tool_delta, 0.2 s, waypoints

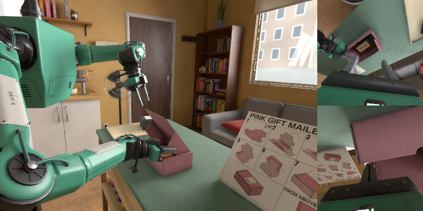R 59 334 696, 86 24 45, -46 -2 89, 2. L -68 157 832, 31 95 3, 29 -13 95, 72. Base. Camera 436, 0 21 98, 100 -1 0

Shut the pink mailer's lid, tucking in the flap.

R502500501500501500498 L462507504512512538505 B500500500
